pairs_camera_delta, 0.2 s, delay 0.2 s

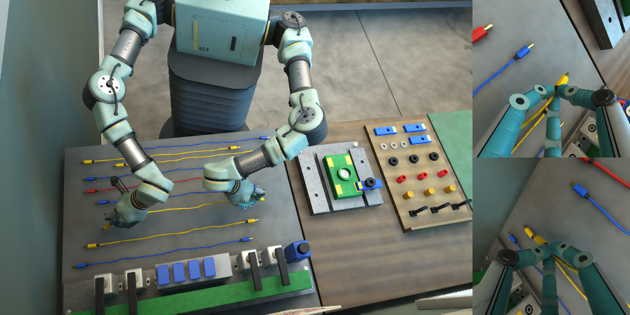R -361 190 1036, -64 47 61, 71 4 71, 0, tips 0 -9 145, 8 1 149, -7 0 149. L 52 135 1125, 44 35 83, 90 -23 -38, 4, tips 0 17 145, 6 1 148, -6 1 148. Base. Camera 1134, 13 -42 -90

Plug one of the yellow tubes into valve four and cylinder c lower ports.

R: position x=-13 y=-2 z=-12 rotation rx=+1.6 ry=-5.9 rz=-16.2 grip=+9 thumb thumb_x=+0 thumb_y=+9 thumb_z=-5 index index_x=-24 index_y=-10 index_z=-15 middle middle_x=+22 middle_y=-9 middle_z=-14 | L: position x=-53 y=+11 z=-23 rotation rx=-3.7 ry=+6.5 rz=+17.6 grip=+1 thumb thumb_x=+0 thumb_y=-2 thumb_z=-1 index index_x=-12 index_y=+3 index_z=-6 middle middle_x=+12 middle_y=+3 middle_z=-6 | base forward=+0 left=+0 turn_left=+0.0
